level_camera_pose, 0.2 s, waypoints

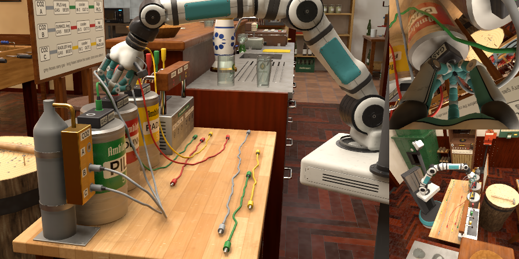R -243 239 1288, -52 84 15, -80 -54 27, 8, tips 0 -11 143, 10 -3 143, 9 8 143, -9 9 144, -11 -4 142. Base. Camera 547, 0 27 96, 100 0 0
R439560572448584515420446527008t500500500i500500500m500500500r500500500l500500500 B500500500

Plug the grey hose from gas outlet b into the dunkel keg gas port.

R439560572448584515420446527026t500486503i512496502m505511502r495509501l488496503
